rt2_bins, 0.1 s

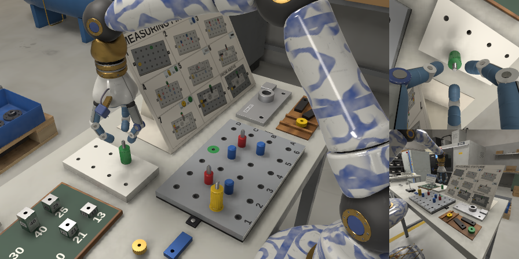R 576 -9 103, -1 1 -100, 100 -2 -1, 36, tips 0 -25 146, 23 13 146, -22 13 146. Base. Camera 85 442 593, 45 -67 -60, -83 -55 -1

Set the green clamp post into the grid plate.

0 128 128 123 128 128 128 191 128 128 128 128 128 128 128 128 128 128 128 128
